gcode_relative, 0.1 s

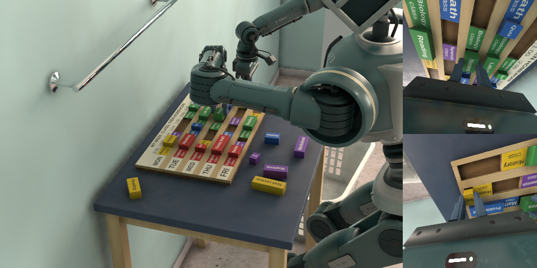R 493 -198 48, -1 1 -100, -23 97 1, 20. L 509 -47 50, 5 -20 -98, 98 22 0, 29. Base. Camera -343 1368 983, 47 -71 -52, -85 -53 -3

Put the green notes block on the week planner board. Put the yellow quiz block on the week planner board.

T1 G91 G1 X0.0 Y0.0 Z-2.0 A0.0 B0.0 C0.0 S9.9
T2 G91 G1 X0.0 Y0.1 Z-2.0 A0.0 B0.0 C-0.5 S16.7
